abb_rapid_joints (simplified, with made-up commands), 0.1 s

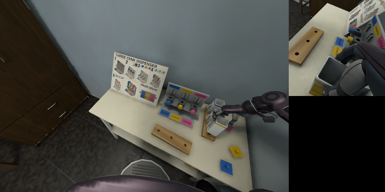R joints 58 76 -75 80 125 -74 -62, 388 -358 172, -34 12 -93, 48 88 -6, 47, tips 12 9 105, 20 68 105, 5 68 105, -9 35 47, -18 35 43. Torso joints 734. Base. Head 7 52. Camera 125 5 668, 61 7 -79, 12 -99 0
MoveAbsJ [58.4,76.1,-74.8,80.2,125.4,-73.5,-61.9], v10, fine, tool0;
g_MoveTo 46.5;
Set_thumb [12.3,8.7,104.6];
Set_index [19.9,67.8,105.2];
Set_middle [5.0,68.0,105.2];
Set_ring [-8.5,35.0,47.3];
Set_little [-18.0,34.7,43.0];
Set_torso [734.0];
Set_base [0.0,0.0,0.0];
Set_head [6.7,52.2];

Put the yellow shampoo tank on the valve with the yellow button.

MoveAbsJ [60.9,76.5,-74.6,84.2,122.6,-71.8,-47.3], v200, fine, tool0;
g_MoveTo 31.7;
Set_thumb [13.6,32.8,100.6];
Set_index [18.9,55.3,104.2];
Set_middle [5.2,56.5,103.1];
Set_ring [-8.6,35.2,47.0];
Set_little [-17.5,33.9,43.6];
